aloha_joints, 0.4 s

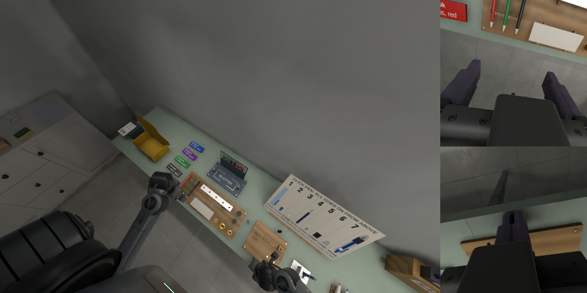R joints 27 44 -95 98 -35 -47 -54, 191 -199 14, 0 0 -100, 7 100 0, 5. L joints -32 -4 10 132 15 -99 -25, 234 315 211, 0 0 -100, 0 -100 0, 94. Torso joints 693. Base. Camera 216 37 970, 42 28 -86, 55 -84 0
[-0.566, -0.062, 0.176, 2.296, 0.263, -1.734, -0.442, 1.00, 0.467, 0.766, -1.657, 1.712, -0.618, -0.815, -0.950, 0.05, 0.693, 0.000, 0.000, 0.000]

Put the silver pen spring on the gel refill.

[-0.566, -0.062, 0.176, 2.296, 0.264, -1.735, -0.442, 1.00, 0.435, 0.933, -1.646, 1.896, -0.404, -0.839, -0.920, 0.06, 0.693, 0.000, 0.000, 0.000]
